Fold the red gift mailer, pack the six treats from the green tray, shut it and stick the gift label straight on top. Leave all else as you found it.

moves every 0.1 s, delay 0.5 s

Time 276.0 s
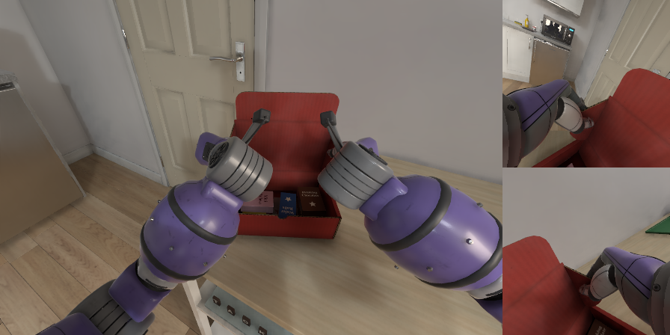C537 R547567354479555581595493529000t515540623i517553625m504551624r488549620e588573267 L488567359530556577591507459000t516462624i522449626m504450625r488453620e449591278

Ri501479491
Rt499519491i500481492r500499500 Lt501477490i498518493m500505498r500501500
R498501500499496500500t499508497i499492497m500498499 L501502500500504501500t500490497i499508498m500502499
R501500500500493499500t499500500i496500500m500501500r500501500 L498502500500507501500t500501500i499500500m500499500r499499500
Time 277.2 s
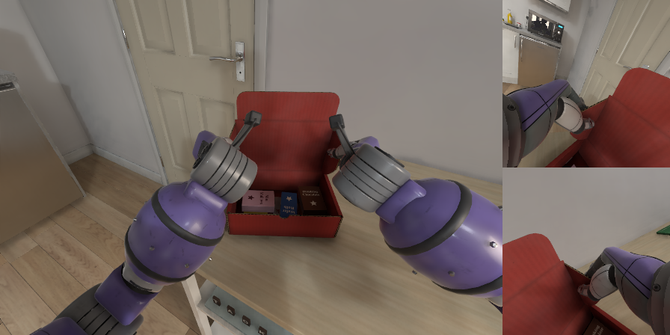C537 R548568355471557577591491541001t518539624i519557626m503553625r488549620e593572263 L487568359539557573585509448001t517463625i521446627m504448625r488451620e444592277

R521478484499486498500i501505500r500510500e529474473 L477479486500514502500t499507500i500495500m500490500r500489500
R522478485500486498500m500502500e526473472 L476479487500513503500t500502500i500499500
R518485491502487495500 L482485493502513506500
R511495498504487491500 L490494499504513509500
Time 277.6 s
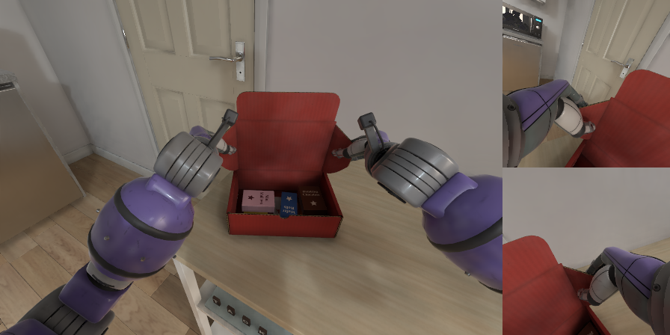C537 R552567355457560567579490560021t516530624i519566625m503565624r488560621e602567257 L485566359550560563573510432021t516472625i521434627m504438625r487440621e434590276

R505501503504488489500 L495501504505512510500
R504501504505488489500 L496502505506512510500
R504502504505488489500 L497501504507512511500
R504502504505488488500 L496501504507512511500
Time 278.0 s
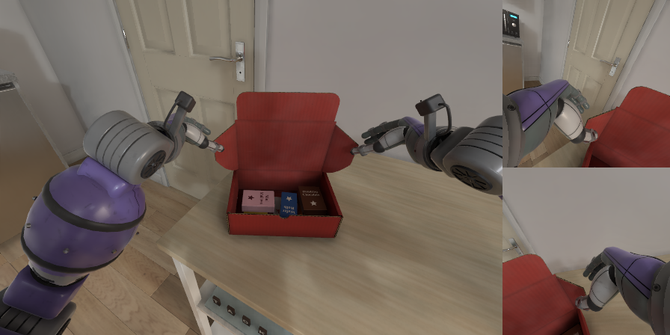C537 R559559350447562558567488573044t515517624i521577625m504577625r488575622e613556246 L478559353558562553560512421045t515484625i521423626m504424625r487425622e421586275

R503502504505488488500 L496502504506512511500
R503502503505488488500 L496502504506512511500
R504502503505488489500 L497502504506512511500
R504501503505488489500 L497502503506512511500
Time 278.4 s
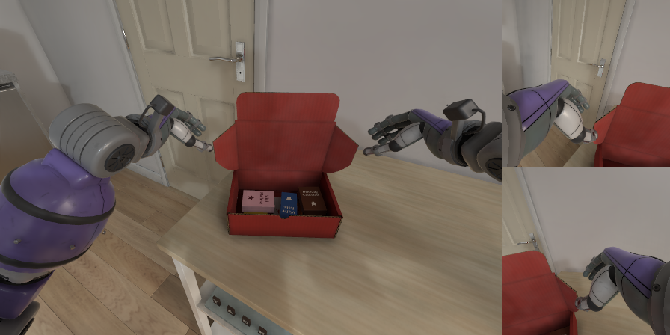C537 R563557349446567550547475585045t515517624i521576626m504577625r487577621e616553242 L473557353559567545539525411045t515483625i521423626m504423625r487423621e412582272

R503502503505488488500 L497501503506512510500
R503501504506488488500 L497501504506512510500
R504502504506488488500 L497502504506512511500
R503502504505489489500 L497502505506511511500
